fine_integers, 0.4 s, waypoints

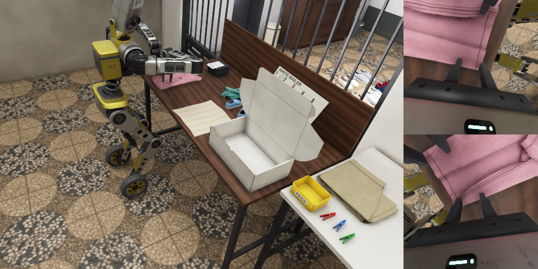R 308 -8 833, 2 13 -99, 98 -20 -1, 41. L 283 102 826, 0 -14 -99, -100 1 0, 40. Base. Camera -449 -1559 1824, 44 63 -64, 85 -52 8
30793,-794,83286,-23596,-19315,-1455,4074,28260,10158,82598,21314,-21599,1486,4020,0,0,0

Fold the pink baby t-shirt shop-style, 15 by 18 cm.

28118,-1044,81698,-21619,-21348,-1492,4074,28174,10011,81628,21320,-21594,1482,4020,2,4,2
